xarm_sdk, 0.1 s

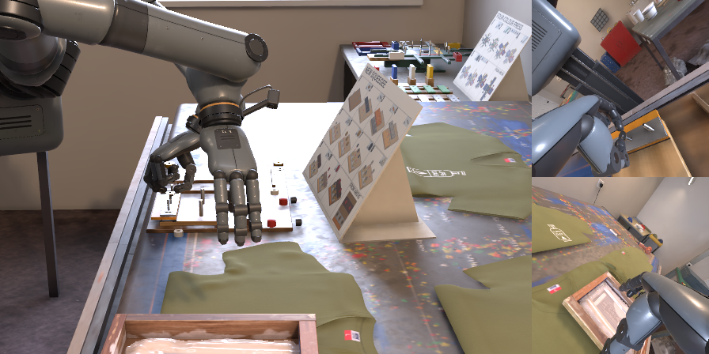R 320 -478 192, 0 1 -100, -17 -99 -1, 96, tips 17 -13 122, 29 106 123, 6 107 125, -18 107 121. L 353 39 55, -7 -15 -99, 99 -9 -6, 5, tips 17 -30 107, 25 -58 109, 6 -45 65, -13 -42 58. Base. Camera -84 -1615 657, 35 88 -32, 93 -37 0
right.set_servo_cartesian([320.3, -478.3, 191.6, -179.6, 0.3, -9.5])
right.set_gripper_position(850)
right.move_thumb(16.9, -12.7, 121.9)
right.move_index(29.1, 106.0, 123.5)
right.move_middle(5.6, 107.0, 124.6)
right.move_ring(-18.0, 106.8, 121.1)
left.set_servo_cartesian([352.7, 38.7, 55.1, -176.4, 8.9, 85.6])
left.set_gripper_position(42)
left.move_thumb(16.6, -30.4, 107.3)
left.move_index(25.0, -58.3, 108.5)
left.move_middle(5.6, -44.9, 64.8)
left.move_ring(-13.4, -41.9, 58.2)
base.move(0.0, 0.0, 0.0)

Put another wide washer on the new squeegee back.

right.set_servo_cartesian([320.3, -478.4, 191.5, -179.6, 0.3, -9.5])
left.set_servo_cartesian([352.8, 38.6, 52.0, -176.4, 8.9, 85.6])
left.set_gripper_position(0)
left.move_thumb(18.1, -33.5, 105.9)
left.move_index(25.0, -54.4, 106.3)
left.move_middle(5.6, -44.9, 64.7)
left.move_ring(-13.2, -41.2, 58.8)
